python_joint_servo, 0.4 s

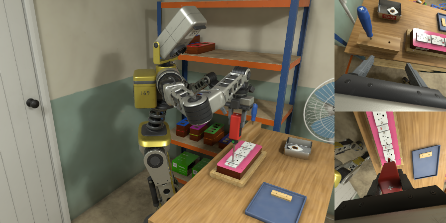R joints 98 81 -80 128 -78 104 -3, 314 -321 253, -1 0 -100, 77 -63 0, 42. L joints 35 37 -43 134 -135 87 24, 397 71 164, 45 -42 -79, -68 -74 0, 86. Torso joints 475. Base. Camera -46 -1368 715, 6 93 -36, 100 -7 -1
right.servo_j([1.707, 1.420, -1.393, 2.225, -1.358, 1.812, -0.052])
right.gripper.move(0.042)
left.servo_j([0.619, 0.639, -0.745, 2.335, -2.358, 1.520, 0.419])
left.gripper.move(0.086)
torso.move(0.475)
base.move(0.000, 0.000, 0.000)

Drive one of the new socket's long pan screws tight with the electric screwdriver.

right.servo_j([1.697, 1.427, -1.402, 2.228, -1.365, 1.796, -0.059])
right.gripper.move(0.032)
left.servo_j([0.622, 0.636, -0.746, 2.333, -2.358, 1.523, 0.419])
